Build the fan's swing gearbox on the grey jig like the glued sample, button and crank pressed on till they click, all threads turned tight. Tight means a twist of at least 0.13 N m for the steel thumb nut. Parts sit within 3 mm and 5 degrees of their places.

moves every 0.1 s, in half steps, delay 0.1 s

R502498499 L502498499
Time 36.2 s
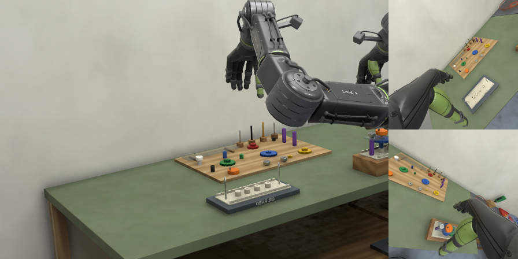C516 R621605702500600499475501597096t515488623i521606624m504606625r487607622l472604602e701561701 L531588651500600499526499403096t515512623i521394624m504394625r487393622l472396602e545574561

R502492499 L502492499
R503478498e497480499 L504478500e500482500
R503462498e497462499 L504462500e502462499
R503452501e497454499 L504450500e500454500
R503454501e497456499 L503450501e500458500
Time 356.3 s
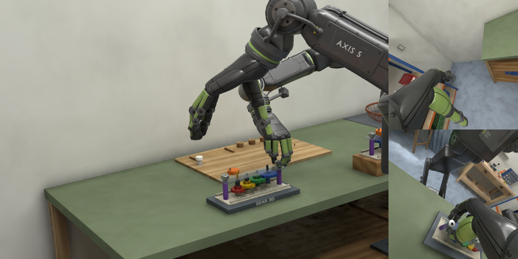C516 R552647680501600499546499411017t515529624i524562625m506561625r490540566l478539560e604578723 L510576511501600500594499466096t515512623i521394624m504394625r487393622l472396602e592562470

R503498501500526500500i500496500m500500499
R503498501500534500500i500496500m500501499
R502498503501546502500t501502500i499500500m500498499e542494515
R502498503499554503500t501509498i499497499m500494499r500500499l501500499
R502498503498558501500t501514497i499495498m500492498r500500497l501500497
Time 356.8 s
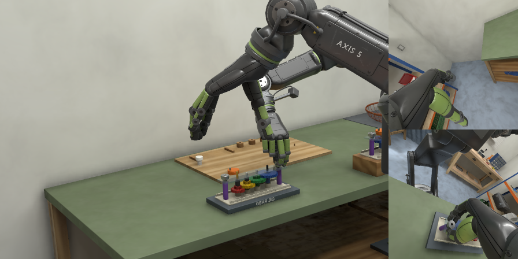C516 R552646680500600500510500401015t515529624i524559626m506560625r490540566l478539559e613577726 L510576511501600500594499466096t515512623i521394624m504394625r487393622l472396602e592561470

R501500502500560500500t501511497
R501500502500558500500t501512497i499494498m500492497r500500497e545492508
R503498501498556501500t502514496i498493497m499491496r500500497l501501497
R502498499498550501500t502515495m499490495
R502500499500540500500t502517494i498492497m499489495r500500497
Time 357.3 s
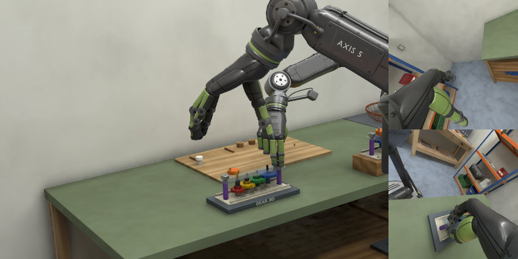C516 R552646680500600500463500407013t515531624i524558625m506559626r490540562l479539556e625576728 L511576510501600500594499466096t515512623i521394624m504394625r487393622l472396602e592562470

R500498500500522500500t502515495i499493498m500491496r500500497l500500498
Rt501514496i499494498m500492497l500500498
R502498499r500501497l500500498
R502498499500500500500l500501498
hold
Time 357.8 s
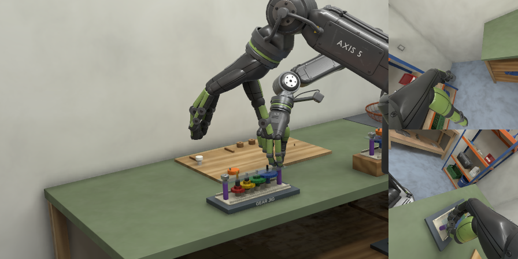C516 R552646680500600500450500413013t515530624i524558625m506558625r490540558l479540552e627576729 L510576511501600500594499466096t515512623i521394624m504394625r487393622l472396602e592562470

Rt501511497i499496498m500494497
Rt500504499i500499499m500498499l500500501
Rt500499500i500501500m500501500r500500501l500499501
Rt500497500i500503500m500503500
Rt500495500i500505500m500505500
Rt500492500i500511500m500512500r500499504l501499503
Rt500495500i500509501m500510500
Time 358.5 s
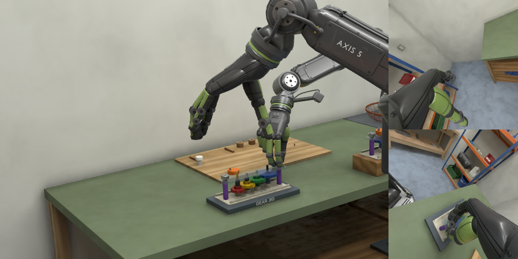C516 R552646679500600500450500413028t515523624i524566625m506567625r490540560l479539554e627576729 L511576511501600500594499466096t515512623i521394624m504394625r487393622l472396602e592562470

Rt500499500m500506500
Rm500501500r500500502l500500502
Rm500499500r500500502
R500500500500496500500l500500502
R501500502500474500500r500500502
R502498503500452500500r500500502l500500502
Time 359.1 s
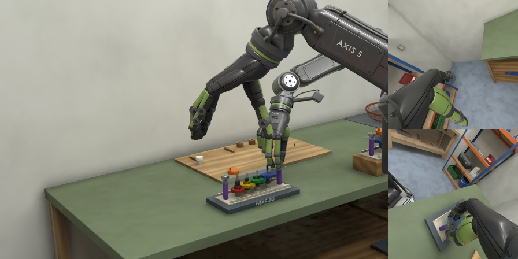C516 R552647679500600500457500410031t515524624i524570626m506570625r491540564l479539557e625577728 L511576511501600500594499466096t515512623i521394624m504394625r487393622l472396602e592562470

R501498502500442500500e456500494
R500500500500440500500r500500502l500500502
R500498500500440500500
R503500501500440500500
R502498499500440500500e446500484
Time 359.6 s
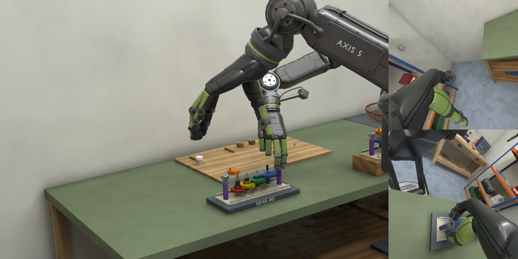C516 R552646680500600499511499401031t515524624i524570626m506570625r491540566l478539559e613578726 L510576511501600500594499466096t515512623i521394624m504394625r487393622l472396602e592562470

R502498499500440500500
R502498499501448502500
R502500499503462501500
R503500501502478499500
hold
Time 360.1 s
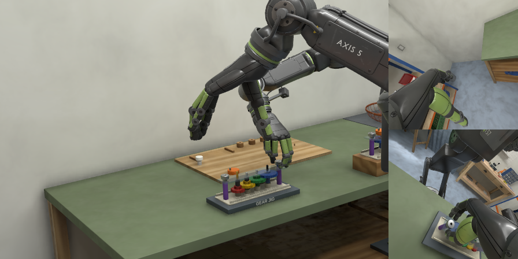C516 R552647679500600500550500413031t515524624i524570626m506570625r491540566l478539560e602578722 L510576510501600500594499466096t515512623i521394624m504394625r487393622l472396602e592561470

hold
hold
R504498502t500504500i500494500m500495500
R505498504500502500500
R505498504t500504500i500494500m500495500
R504498502498502501500t500504501i500499500m500495500
